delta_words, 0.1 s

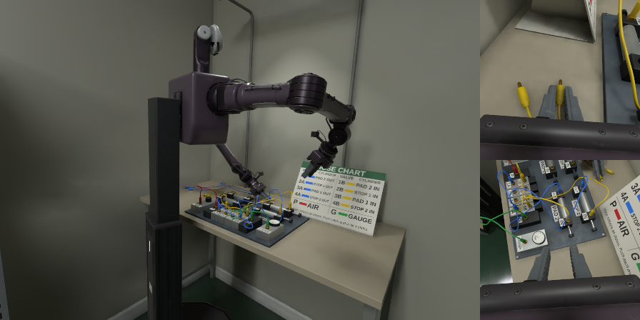R 290 214 985, -37 82 44, 76 0 65, 30. L 195 474 1403, 70 59 -41, -51 0 -86, 12. Base. Camera 1339, 1 16 99, 100 -4 0

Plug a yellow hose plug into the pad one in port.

R right 0 L near 1 tipaway 0 close 12 B500500500
